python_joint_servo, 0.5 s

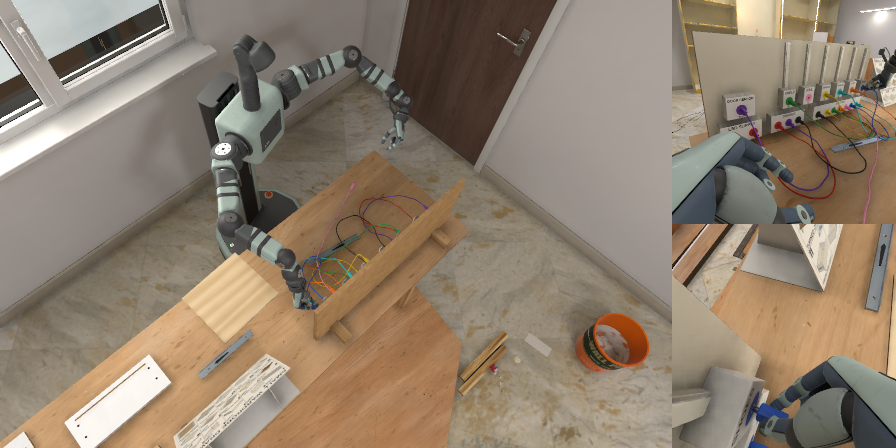R joints 100 58 73 63 65 1 54, 600 -478 142, 71 32 -63, -35 -63 -70, 1, tips 12 30 105, 14 50 106, 6 38 53, -8 36 47. L joints 111 58 38 73 -5 -62 -38, 521 285 199, -40 -68 -62, -86 50 0, 15, tips 13 -20 104, 13 -59 105, 6 -37 62, -8 -34 55. Torso joints 748. Base. Camera 891 -1014 1892, -19 44 -88, 88 48 5
right.servo_j([1.737, 1.005, 1.282, 1.107, 1.127, 0.020, 0.943])
right.gripper.move(0.001)
right.move_thumb(0.012, 0.030, 0.105)
right.move_index(0.014, 0.050, 0.106)
right.move_middle(0.006, 0.038, 0.053)
right.move_ring(-0.008, 0.036, 0.047)
left.servo_j([1.944, 1.010, 0.657, 1.270, -0.088, -1.089, -0.661])
left.gripper.move(0.015)
left.move_thumb(0.013, -0.020, 0.104)
left.move_index(0.013, -0.059, 0.105)
left.move_middle(0.006, -0.037, 0.062)
left.move_ring(-0.008, -0.034, 0.055)
torso.move(0.748)
base.move(0.000, 0.000, 0.000)

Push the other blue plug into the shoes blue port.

right.servo_j([1.731, 0.976, 1.275, 1.054, 1.117, 0.002, 0.925])
right.gripper.move(0.000)
right.move_thumb(0.017, 0.055, 0.095)
right.move_index(0.019, 0.024, 0.094)
left.servo_j([1.937, 1.007, 0.661, 1.263, -0.089, -1.092, -0.659])
